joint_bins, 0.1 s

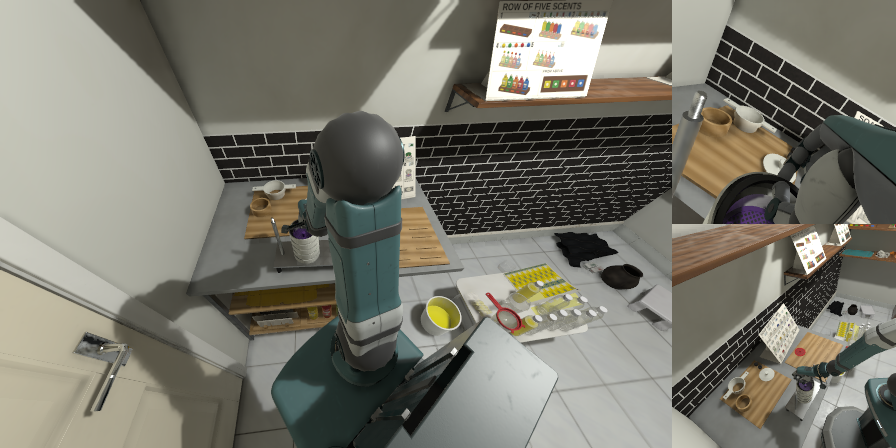R joints 19 10 143 -27 17, 503 -126 995, 34 7 -94, 81 -53 26, 0, tips 17 37 106, 19 53 108, 6 45 62. Torso joints 649. Base. Head -39 49. Camera 0 123 1598, 51 -42 -75, -63 -77 0

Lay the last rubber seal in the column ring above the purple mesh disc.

128 128 128 128 128 7 128 126 129 128 130 128 128 128 128 128 128 128 128 128 128
